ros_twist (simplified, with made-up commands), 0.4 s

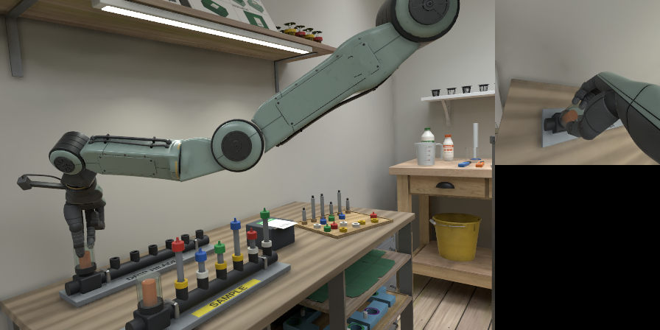R 822 153 126, 2 2 -100, 61 -79 0, 40, tips 20 25 149, 31 84 149, 8 85 150, -13 52 68. Base. Camera 102 762 378, 40 -91 -10, -92 -40 -6

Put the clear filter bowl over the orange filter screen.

twist: {linear: {x: 0.002, y: 0.001, z: -0.001}, angular: {x: -0.03, y: 0.04, z: 1.10}}
gripper: {position: 0.052}
thumb: {thumb_x: 0.002, thumb_y: -0.017, thumb_z: 0.000}
index: {index_x: 0.000, index_y: 0.017, index_z: 0.001}
middle: {middle_x: 0.000, middle_y: 0.018, middle_z: 0.000}
ring: {ring_x: 0.000, ring_y: -0.004, ring_z: 0.010}
cmd_vel: {linear: {x: 0.000, y: 0.000}, angular: {z: 0.000}}
